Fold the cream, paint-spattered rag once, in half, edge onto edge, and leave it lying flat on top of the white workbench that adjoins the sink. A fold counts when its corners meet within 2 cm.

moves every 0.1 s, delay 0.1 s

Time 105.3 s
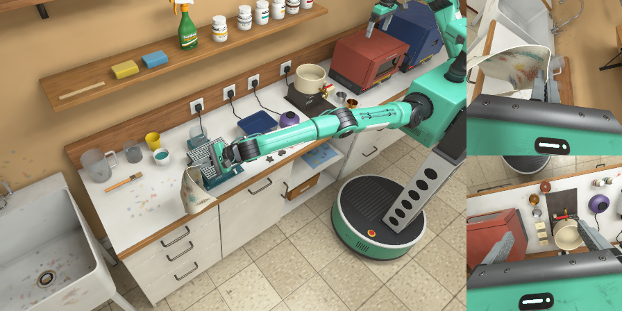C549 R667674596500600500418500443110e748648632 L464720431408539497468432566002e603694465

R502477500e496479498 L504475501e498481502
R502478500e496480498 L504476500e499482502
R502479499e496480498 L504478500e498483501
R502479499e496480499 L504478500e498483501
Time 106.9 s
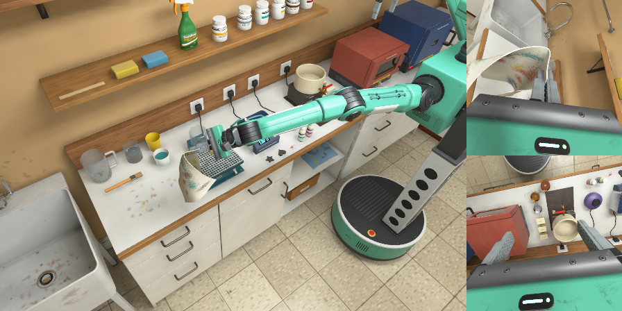C549 R667654596500600500418500443110e749627633 L464700431408539497468432566002e603672464

R502499500
hold
hold
hold
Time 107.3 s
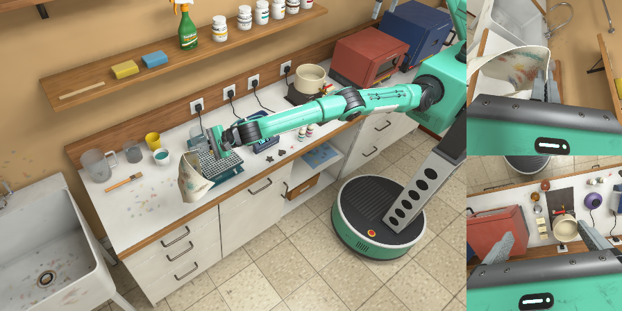C549 R667654596500600500418500443110e749627633 L464700431408539497468432566002e603672464

hold
hold
hold
hold
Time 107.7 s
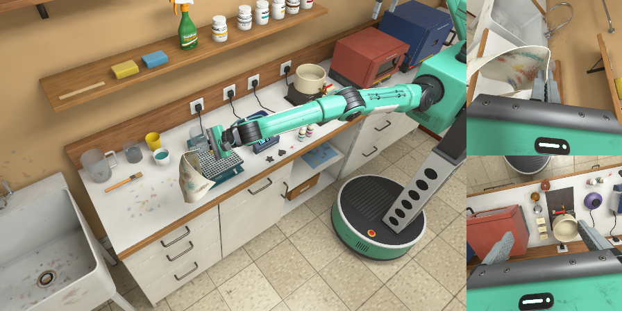C549 R667654596500600500418500443110e749627633 L464700431408539497468432566002e603672464

hold
hold
hold
hold
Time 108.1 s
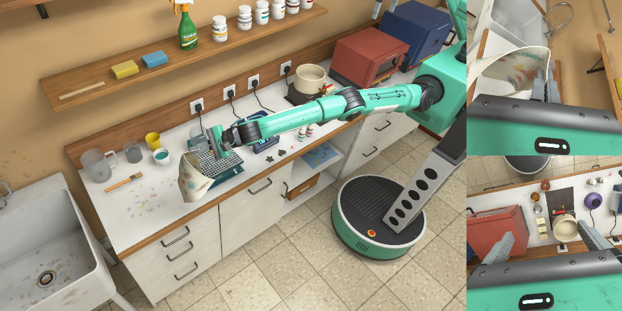C549 R667654596500600500418500443110e749627633 L464700431408539497468432566002e603672464

hold
hold
hold
hold
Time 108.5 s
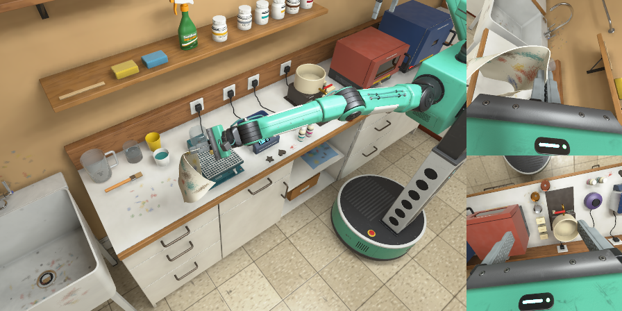C549 R667654596500600500418500443110e749627633 L464700431408539497468432566002e603672464

hold
hold
hold
hold
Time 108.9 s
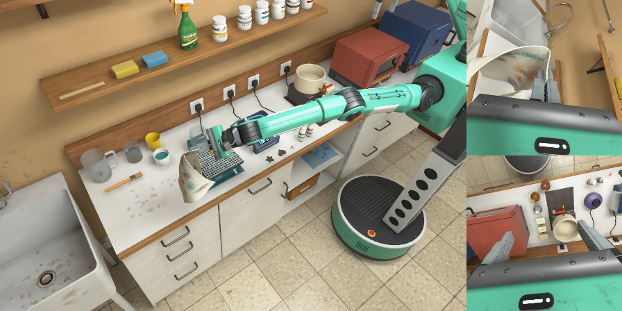C549 R667654596500600500418500443110e749627633 L464700431408539497468432566002e603672464

hold
hold
hold
hold
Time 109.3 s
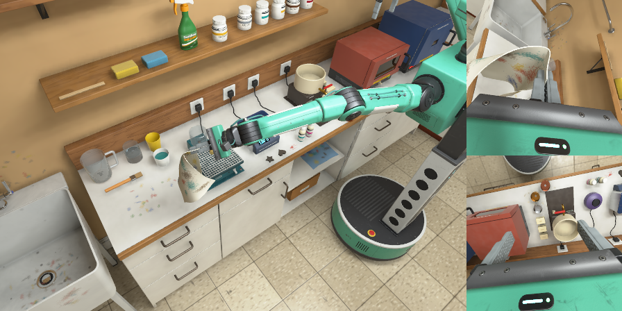C549 R667654596500600500418500443110e749627633 L464700431408539497468432566002e603672464

hold
hold
hold
hold
